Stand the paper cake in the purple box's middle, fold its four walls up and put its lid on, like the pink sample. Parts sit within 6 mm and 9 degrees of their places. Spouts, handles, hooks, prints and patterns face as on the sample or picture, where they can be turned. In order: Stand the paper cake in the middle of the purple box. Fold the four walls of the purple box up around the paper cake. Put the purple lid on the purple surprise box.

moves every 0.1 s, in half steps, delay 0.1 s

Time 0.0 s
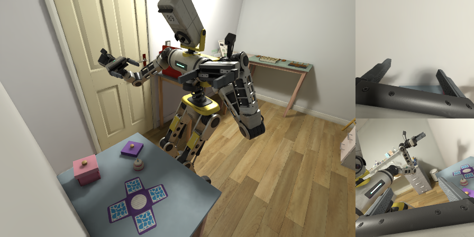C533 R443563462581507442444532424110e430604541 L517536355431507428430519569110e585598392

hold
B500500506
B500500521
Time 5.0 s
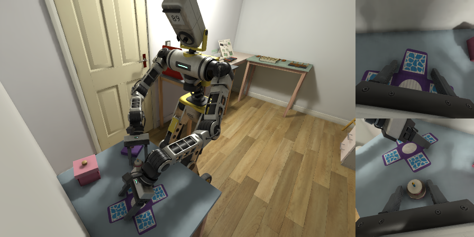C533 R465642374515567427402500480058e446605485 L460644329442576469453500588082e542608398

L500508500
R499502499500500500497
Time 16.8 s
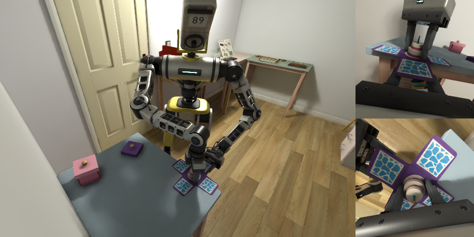C533 R526646366500600499512500401051e467586407 L533650376433500426426500567049e619622462

L497482494500498500500
L496464490
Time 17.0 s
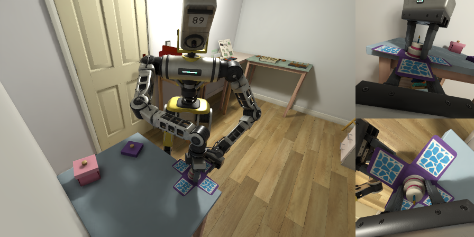C533 R526646366500600500512500401051e467586407 L533650376433500426426500567049e619622462

L494458489500498500500
L494462489499498501540
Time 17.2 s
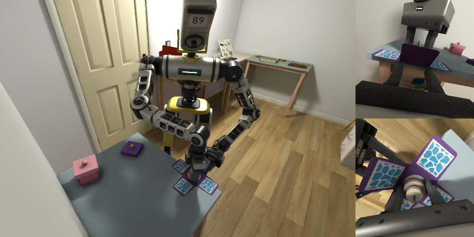C533 R526646366500600500512500401051e467586407 L533646375433500425425500567049e619622463

L501496499500498500540
L509532506500498500540
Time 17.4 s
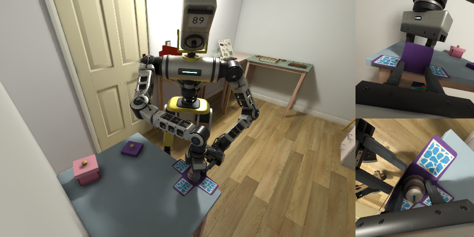C533 R526646366500600500512500401051e467586407 L532642374434500425425500566049e618623464

L504544504500500500540
L496536496500500500540
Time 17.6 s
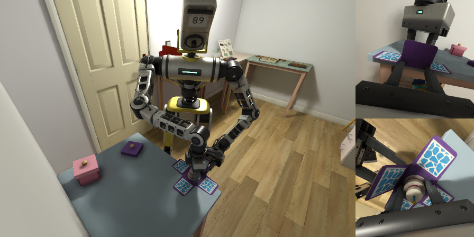C533 R526646366500600500512500401051e467586407 L534647375434500424424500566049e618623464

L487520484500500500540
L482502479499500501521
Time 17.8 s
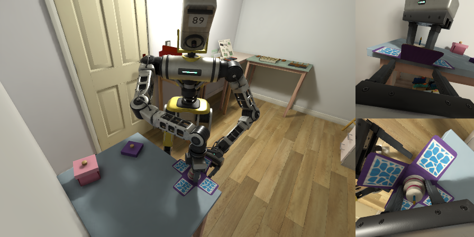C533 R526646366500600500512500401051e467586407 L533650374434500425425500566089e618623462

L487472484490500507500
L493452493484500513474e496502493
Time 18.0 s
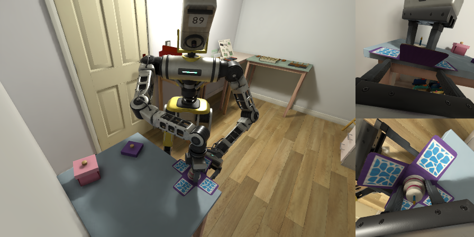C533 R526646366500600500512500401051e467586407 L531649372434498425425500566110e616624460

L487460484489500511500
L476482470
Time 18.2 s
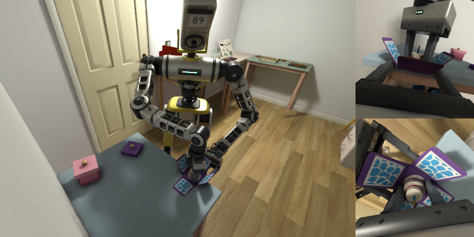C533 R526646366500600500512500401051e467586407 L530644371435490425425500566085e615624459

L469498463503500497500
L466502463510500490500
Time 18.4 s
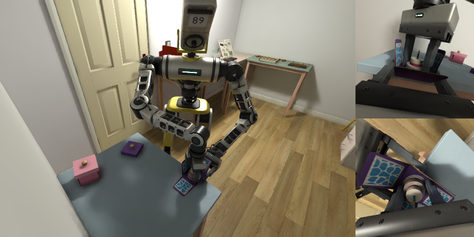C533 R526646366500600500512500401051e467586407 L527643367435489425425500566084e613626457

L469504463511500489500
L472502466511500491500
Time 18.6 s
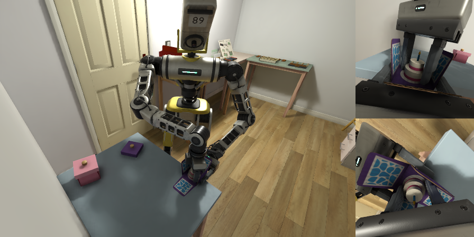C533 R526646366500600500512500401051e467586407 L523643363434495425425500566084e609627455

L477506472
L482506479
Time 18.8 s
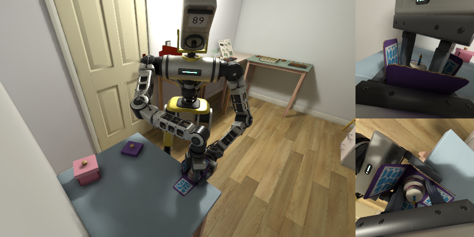C533 R526646366500600500512500401051e467586407 L520643360434499425425500566084e606629453

L490506487
L496504496
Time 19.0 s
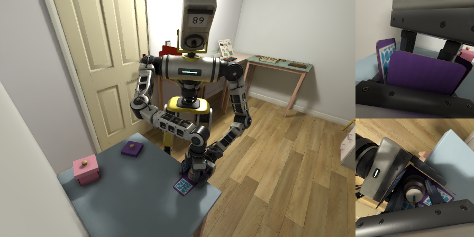C533 R526646366500600500512500401051e467586407 L519643358434499425425500566084e603629451

hold
hold
L499504499500500500497
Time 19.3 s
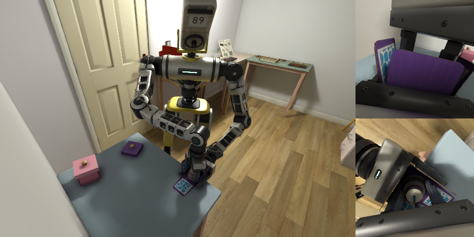C533 R526646366500600500512500401051e467586407 L519644358434500424424500566084e603629451

L499502499500500500496
hold
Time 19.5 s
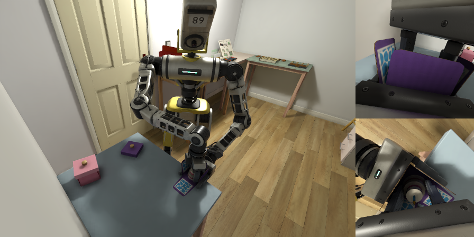C533 R526646366500600500512500401051e467586407 L519644358435500424424500565081e603629451

L500502500500500500497
hold
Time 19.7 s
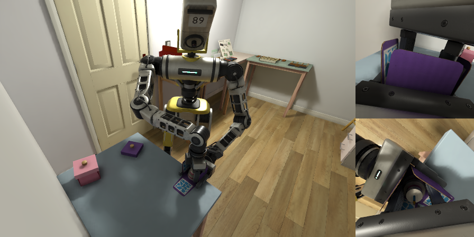C533 R526646366500600500512500401051e467586407 L519644358434500425425500566080e603629451

L500502500500500500497
hold
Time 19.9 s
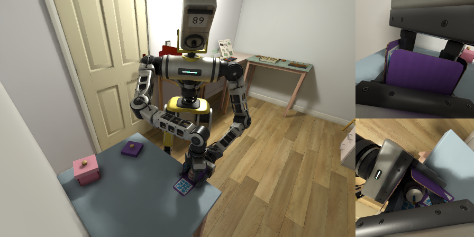C533 R526646366500600500512500401051e467586407 L519644358434500425425500566077e603629451

R500508500500502500497
R500494500
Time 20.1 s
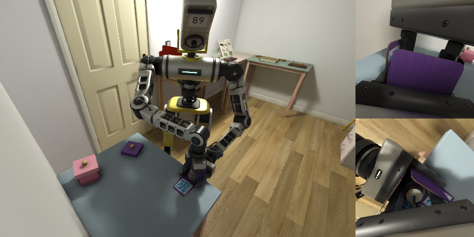C533 R526646366500600500512500401051e467586407 L519644358434500424424500566076e603629451

R500466500
R499432499
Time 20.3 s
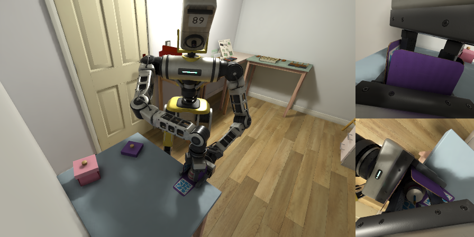C533 R526646366499600500512500401048e467586407 L519644358434500425425500566076e603629451

R500408500
R489408506500502494497
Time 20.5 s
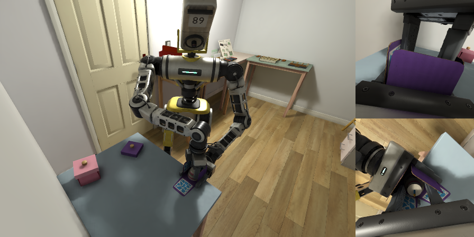C533 R526639366500600500511500401048e466583406 L519644358434500425425500566075e603629451

R469426517499506487496
R442456527499512479500
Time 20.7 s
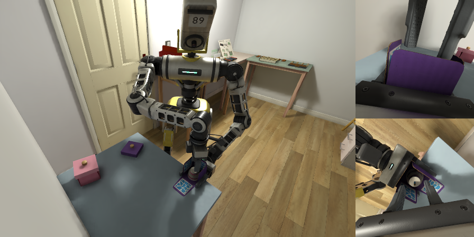C533 R525629367501600499511499401045e463579405 L519644358434500425425500566075e603629451

R424486537499516473497
R415504543497516469500e370548557
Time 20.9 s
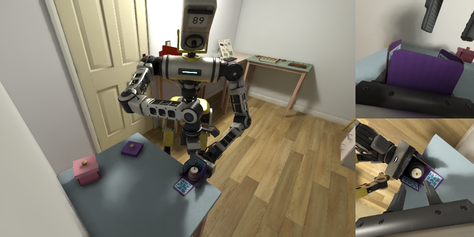C533 R520623370508600498507497400044e453579406 L519644358434500425425500566075e603629451

R414508544497518469497e373546574
R415508543497518469500
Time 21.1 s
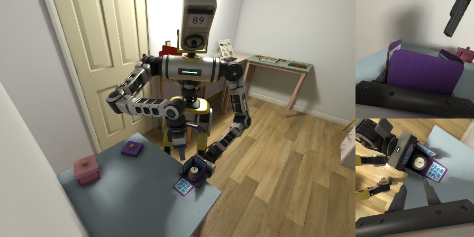C533 R510623374520598496500496400041e438584412 L519644358434500425425500566075e603629451

R415506543496518467497
R412506543496518467500
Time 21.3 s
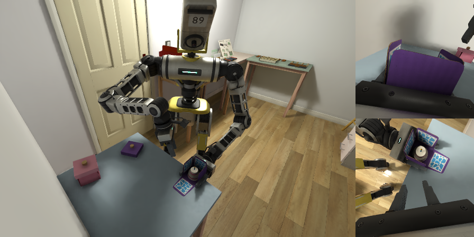C533 R501624379531595493492495400038e425587421 L519644358434500425425500566075e603629451

R411506541497518469497
R411506541496516470500
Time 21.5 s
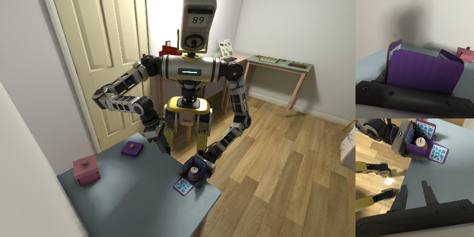C533 R492624384542590488485494401035e413589433 L519644358434500425425500566075e603629451

R411506541496516470500
R410506543497516472500 L499500499
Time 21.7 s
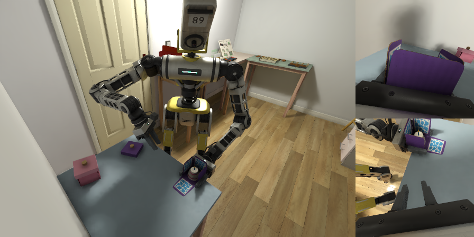C533 R482625388551585484478494403032e404588447 L519644358434500425425500566075e603629451

R410510543499514473500 L496496496
R410514543499512476500 L494492492
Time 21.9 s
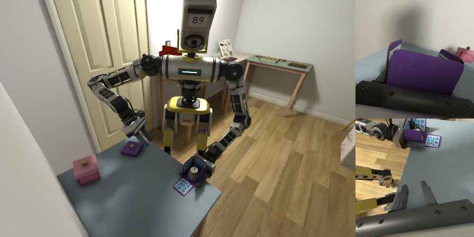C533 R473625393558579480472496404032e397583461 L518644358434500425425500566075e603629451

R408516541497512480500 L493488490
R418514537497510483500 L494490492
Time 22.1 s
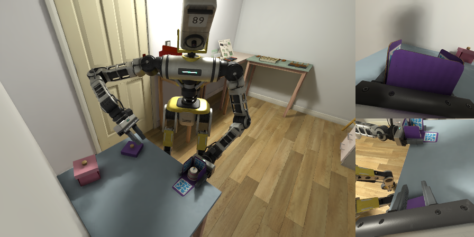C533 R463627398564573476467498406032e393574473 L518643357434500425425500566075e602630451

R435512528499508487500 L494490492
R459510519499504493500 L496492493
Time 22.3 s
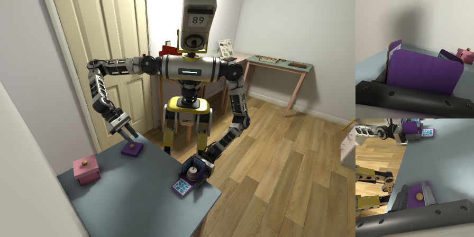C533 R454628402568568472463499407032e392566480 L517642356434500425425500566075e601630450

R482504507
hold
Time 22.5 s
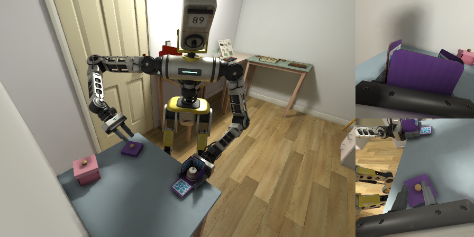C533 R449630404569566471461500408032e392561482 L517641355434500425425500566075e600630450

hold
hold
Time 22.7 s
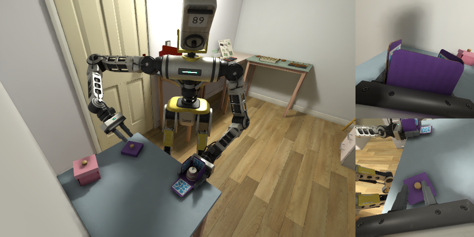C533 R448630404569566471461500408032e392561482 L517641355434500425425500566075e600630450

R508512491500500500497
R516526484500500500496
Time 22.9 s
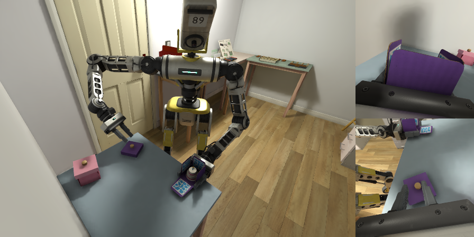C533 R449630403569566471461500408032e392563481 L516641355434500425425500566075e600630450

R517532486
R516532490
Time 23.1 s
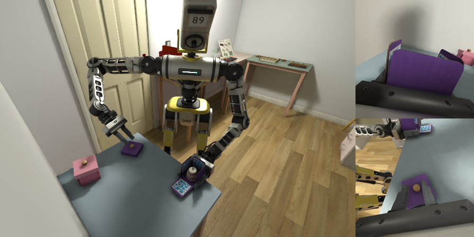C533 R450633402569566471461500408032e392565480 L516641355434500425425500566075e600630450

R511528494
R508522497500500500497
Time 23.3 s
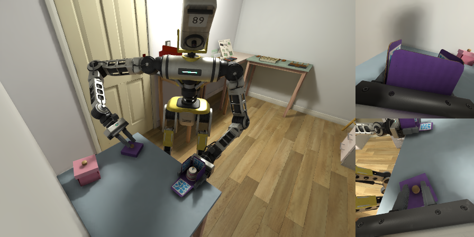C533 R452636401570566471461500408028e392569479 L516641355434500425425500566075e600630450

R504512499
R500504500500500500497
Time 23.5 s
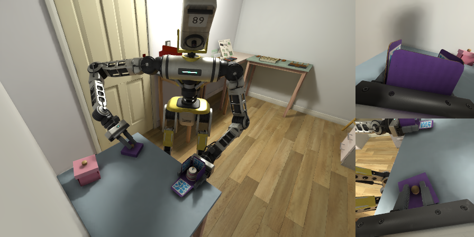C533 R453639401570566471461500408026e393571478 L516641355434500425425500566075e600630450

hold
R500500500500500500497
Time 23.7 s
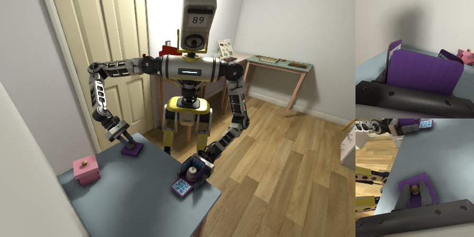C533 R453639401570566471461500408023e393571478 L516641355434500425425500566075e600630450

hold
R500500500500500500497
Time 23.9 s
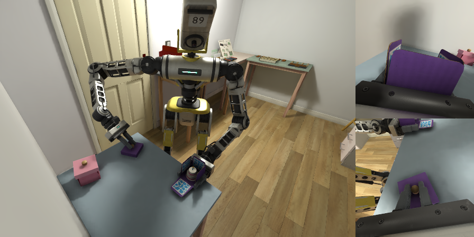C533 R453639401569566471461500408020e393571478 L516641355434500425425500566075e600630450

hold
hold
hold
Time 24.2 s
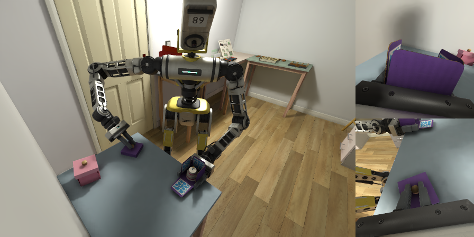C533 R453639401569566471461500408018e393571478 L516641355434500425425500566075e600630450

R510476493503502497495
R523456480507506496500
